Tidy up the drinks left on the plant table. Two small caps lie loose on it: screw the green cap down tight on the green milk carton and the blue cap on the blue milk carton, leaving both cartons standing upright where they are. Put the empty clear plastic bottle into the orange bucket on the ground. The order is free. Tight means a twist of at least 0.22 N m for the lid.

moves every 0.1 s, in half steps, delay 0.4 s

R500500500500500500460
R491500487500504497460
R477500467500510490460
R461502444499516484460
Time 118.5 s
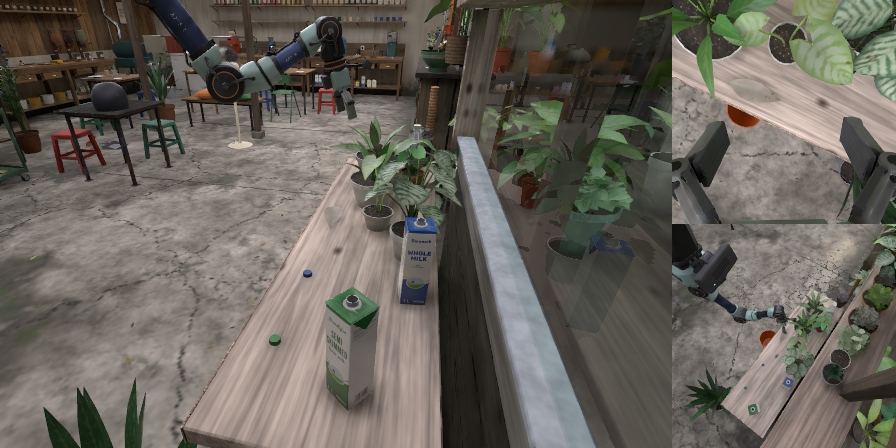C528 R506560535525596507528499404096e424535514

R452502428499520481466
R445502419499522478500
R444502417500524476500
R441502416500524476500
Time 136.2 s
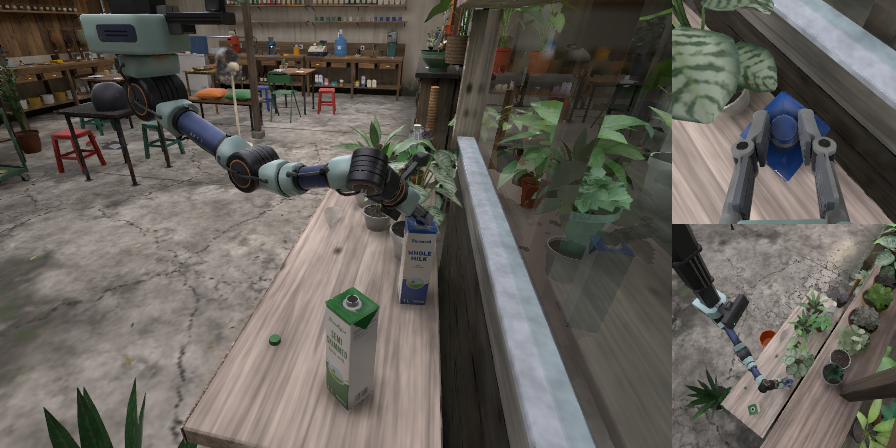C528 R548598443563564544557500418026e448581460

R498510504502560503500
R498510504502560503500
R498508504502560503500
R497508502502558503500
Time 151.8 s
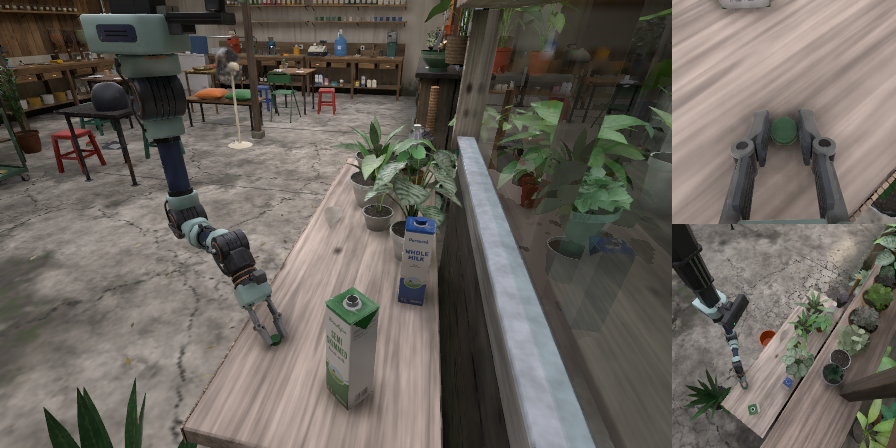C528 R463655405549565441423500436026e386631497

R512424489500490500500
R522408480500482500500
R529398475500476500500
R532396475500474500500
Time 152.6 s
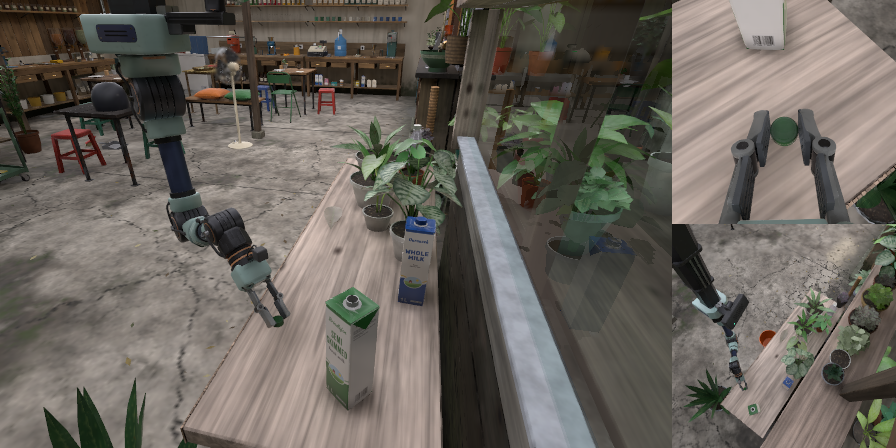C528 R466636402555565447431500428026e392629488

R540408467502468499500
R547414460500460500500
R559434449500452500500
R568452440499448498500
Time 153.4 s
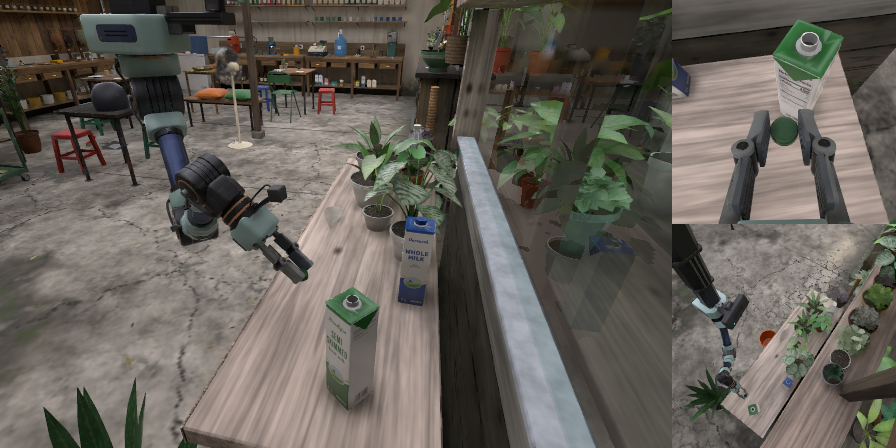C528 R484596387574565483477500403026e413603447

R533498470500478500500
R514500488498490501500
hold
hold
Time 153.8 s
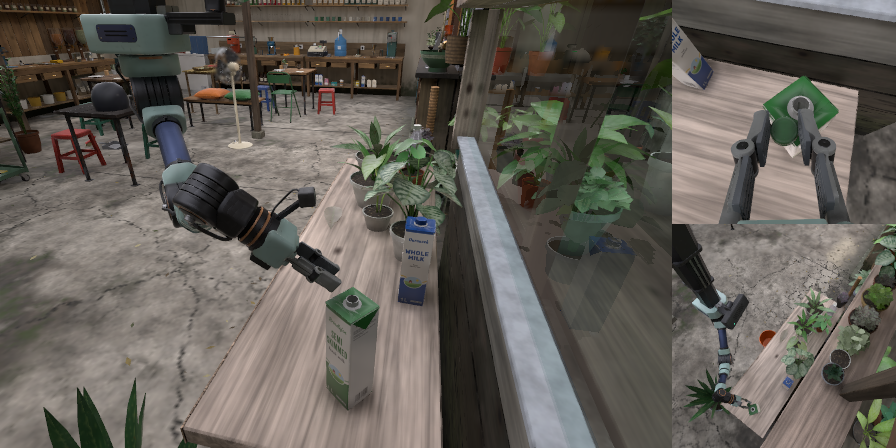C528 R496593376576564507509500400026e418584434

R502504499
hold
hold
R503504500503502490500
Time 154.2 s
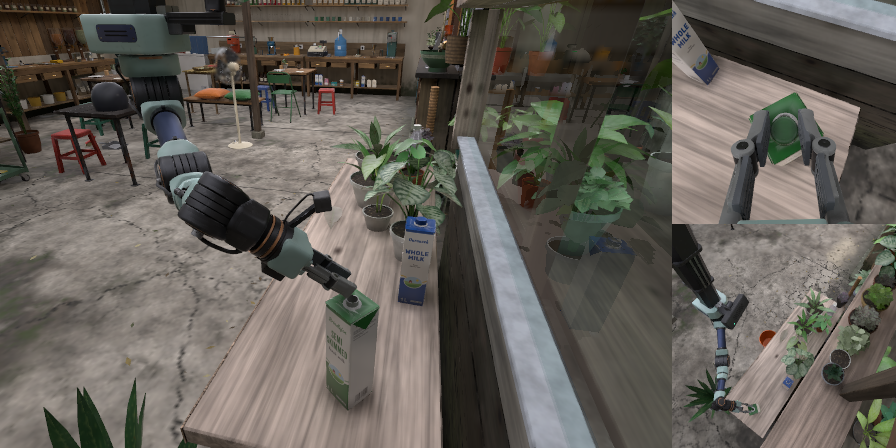C528 R500592372575565515520500402026e421570429

R504508502503502481500
R503512500504500475500
R506516501507500471500
R504518499506500474500
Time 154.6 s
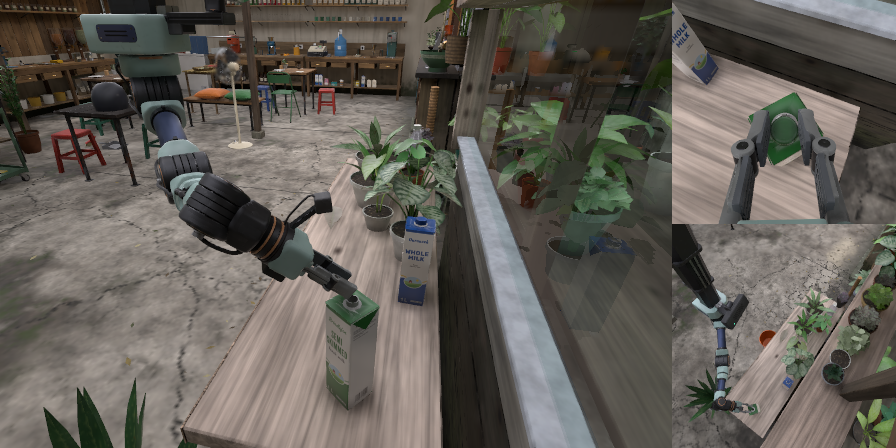C528 R500592372575565515520500402026e421570429

R500516500505500482500
R500514500501500492500
R502510499
R508506501
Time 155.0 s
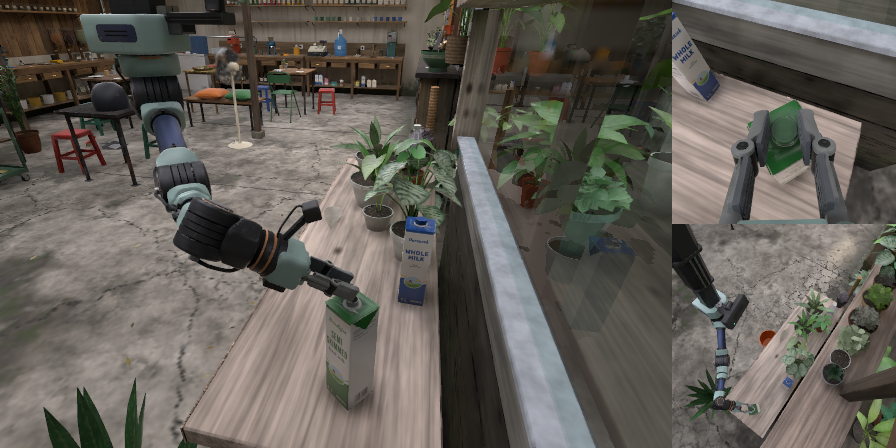C528 R502595372586549517520500402026e417577430

R514502502500500503500
R515502504496500515500
R510502503493500529500
R504502499494500533500
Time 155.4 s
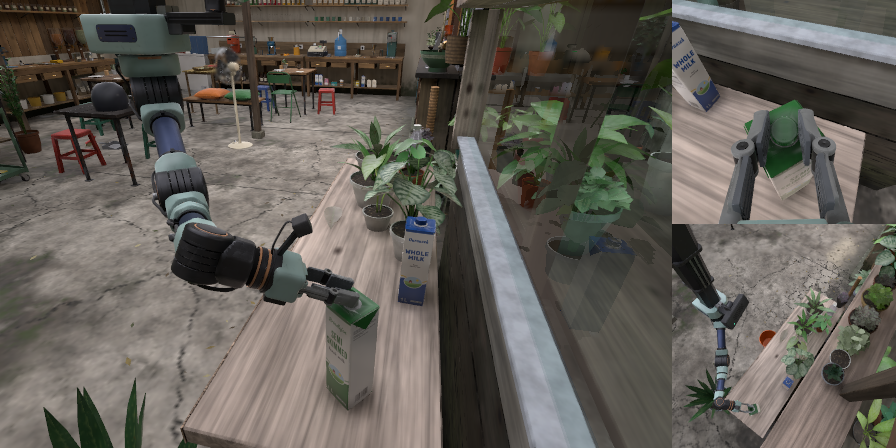C528 R502597372588543518520500402026e417578431

R500506500495502528500
R498508501497514517500
R498510501499530508500
R498510504501546504500
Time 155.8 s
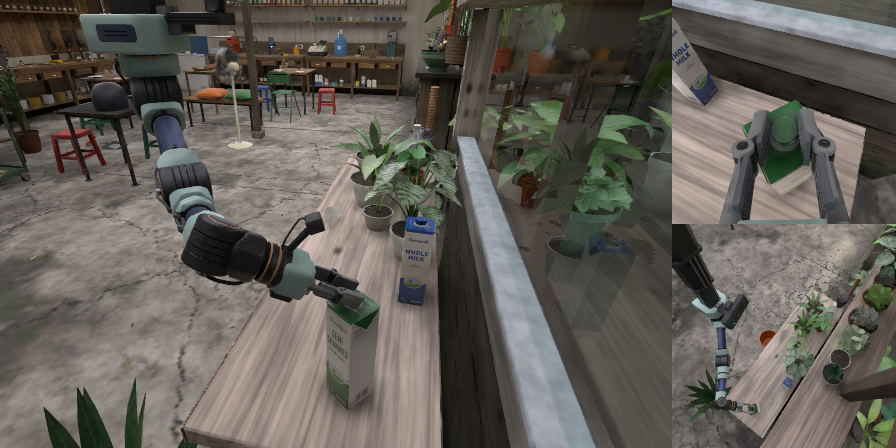C528 R504598373581556516520500402026e421572430

R498510504500554503500
R498510504501560502500
R500510503501560502500
R500510503501560502500
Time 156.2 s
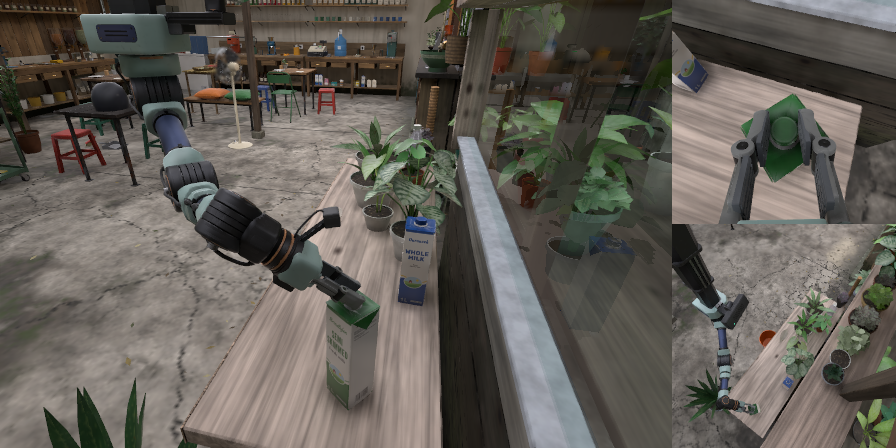C528 R504598373577564504506500400026e421583436

R500510503503560500500
R500510503503560500500
R500510503503560500500
R498510501503560500500
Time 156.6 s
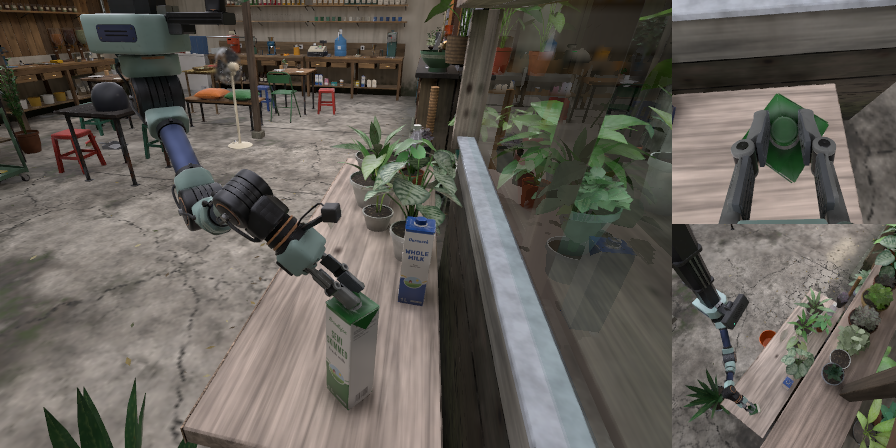C528 R504598373572564472464499407026e423596447

R498510501503562500500
R500510503503560500500
R500510503503560500500
R500510503503562500500
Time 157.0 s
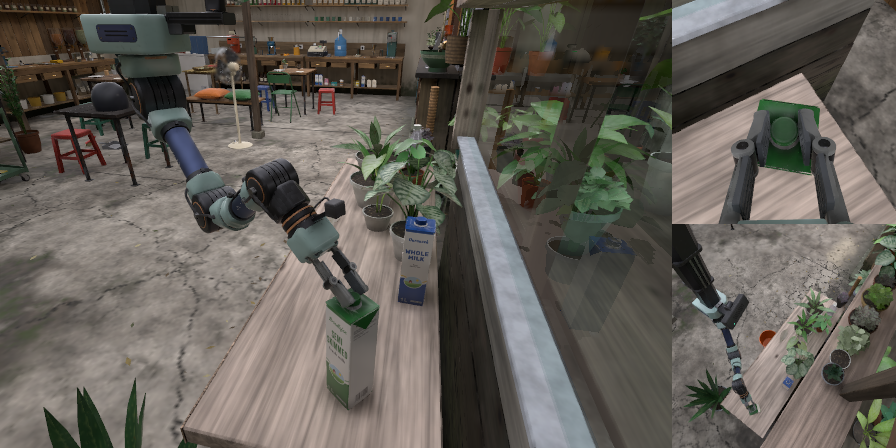C528 R504598374554564445428500430026e428600455

R498510501503562500500
R500510500503560500500
R500510500504560499500
R501506502502550499500
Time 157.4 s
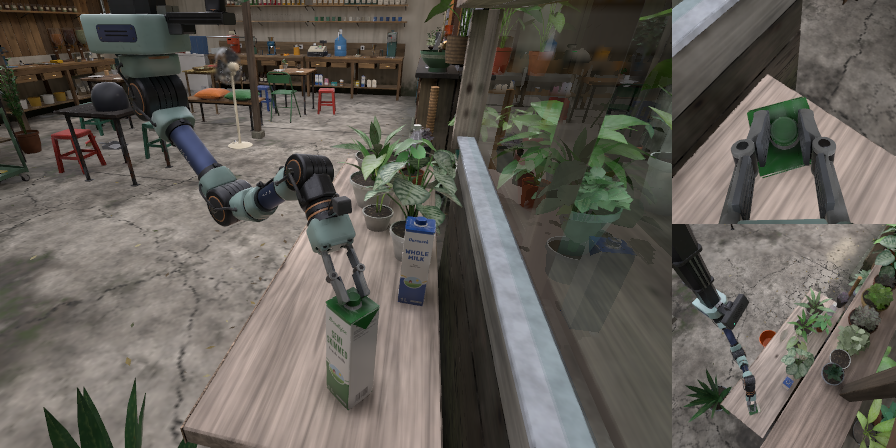C528 R504598374526564427406500467026e438595459

R501502502502538499500
R501502502502522499500
hold
hold
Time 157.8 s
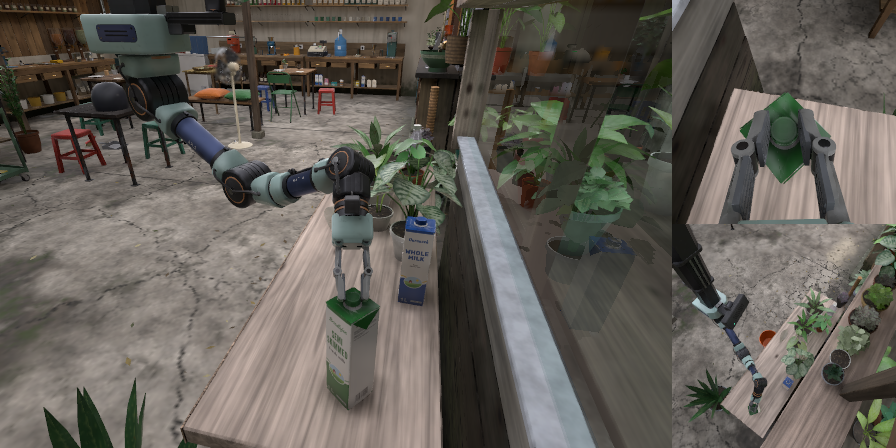C528 R505599374496564423400500505026e446583459

hold
R500502500500500497510
R501502502500496497500
R500502500502482499500
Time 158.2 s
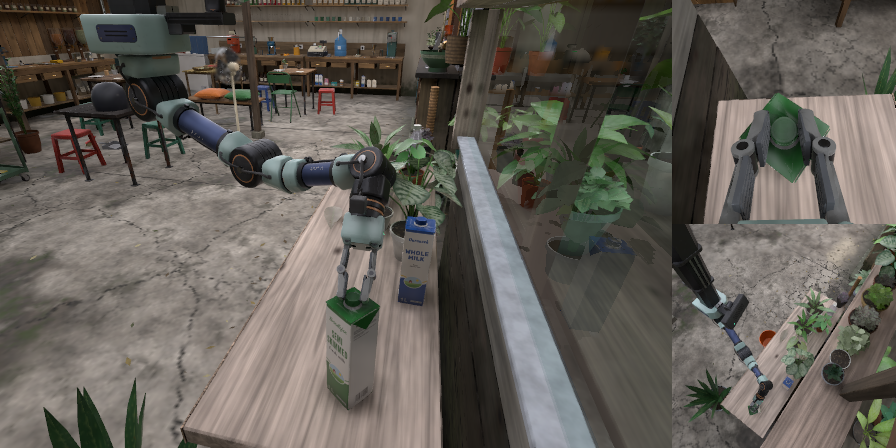C528 R505599374482564425403500523026e451572458

R499500498502464499500
R496502498502444499500
R496502501499430498500
R494500499497426500500
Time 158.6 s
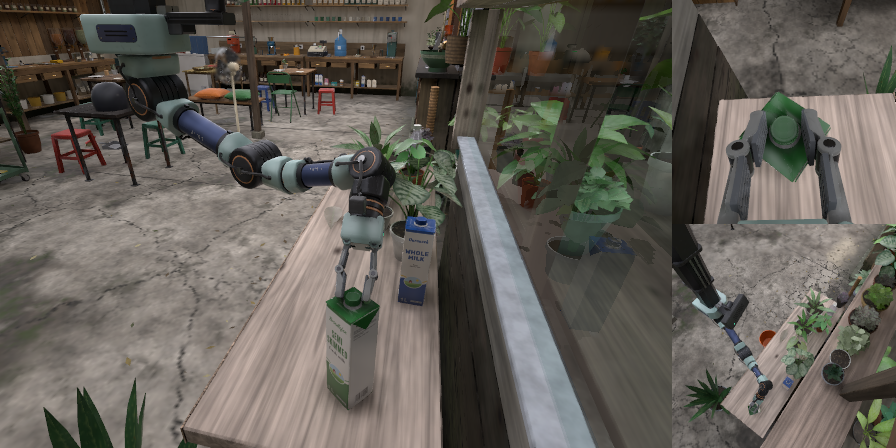C528 R505599374483564425402500522036e451573459

R496500498497424500500
R499498496500424500500
R498500497500426500500
R500500497499424498500
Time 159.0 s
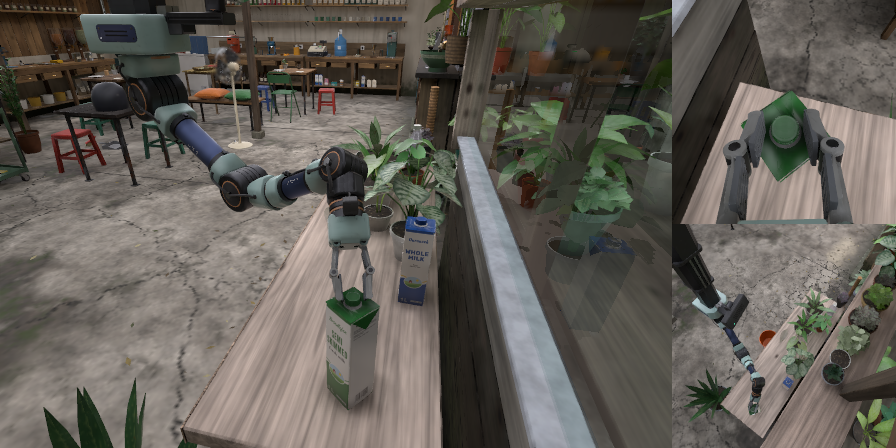C528 R504599374517565426402501479036e438595459

R499500498499424498500
R498498497500424500500
R499500496502422499500
R499500496502424499500
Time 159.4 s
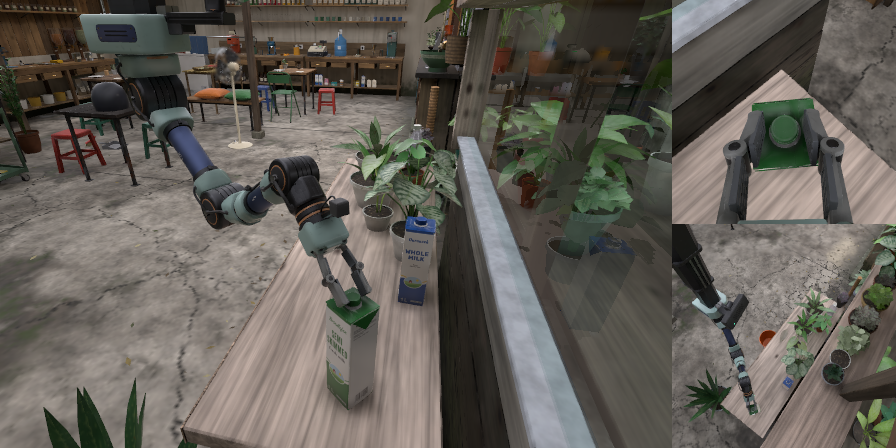C528 R504599374553565445427500431036e427600453

R498498497502426499500
R498496497502434499500
R498498497502450499480
R498498501500472500500
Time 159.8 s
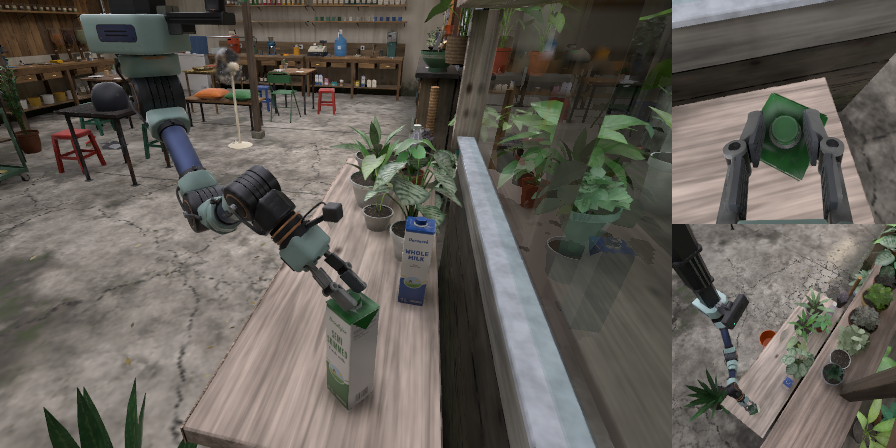C528 R504599374572564475467500406036e422595445

hold
hold
hold
hold
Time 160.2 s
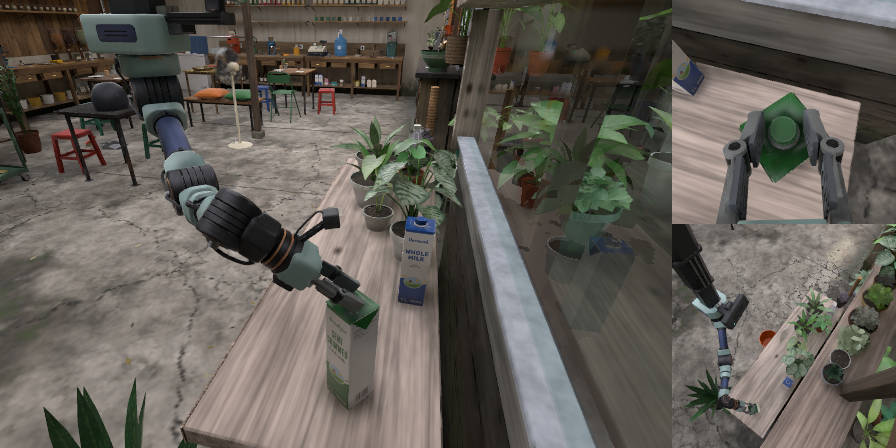C528 R504599373576563512515500401033e422573431

R500502500500502500500
R500506500500514500500
R500508503500530503500
R500510503500546503500
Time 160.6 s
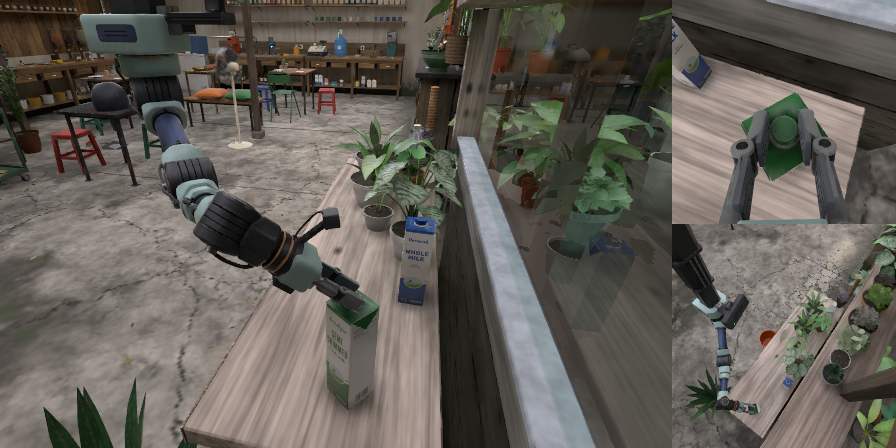C528 R504599373576564513517500401026e422573431

R500510503501556502500
R500510503501558502500
R500510503501560502500
R500510503501560502500
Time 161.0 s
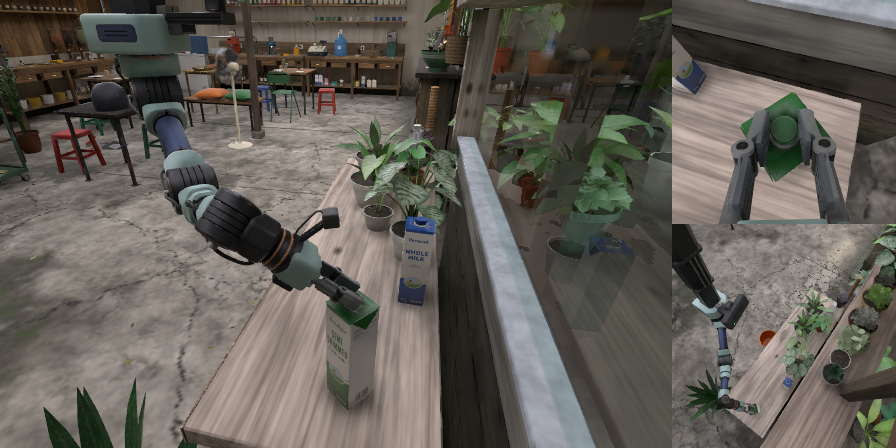C528 R504599373577564506507500400026e422580434

R500510503501562502500
R500510503501562502500
R500510503501560502500
R500510503502560503500
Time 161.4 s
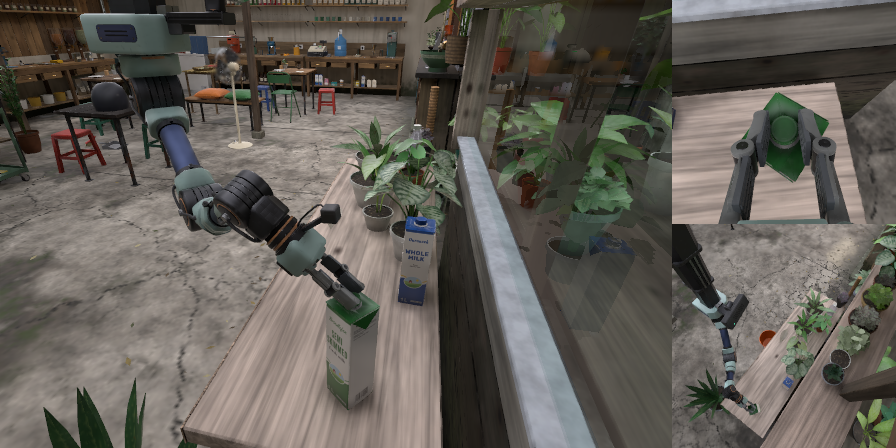C528 R504599373571564471462501408026e423597447

R500510503502562503500
R500510503503562500500
R498510501503562500500
R500510500504562502500
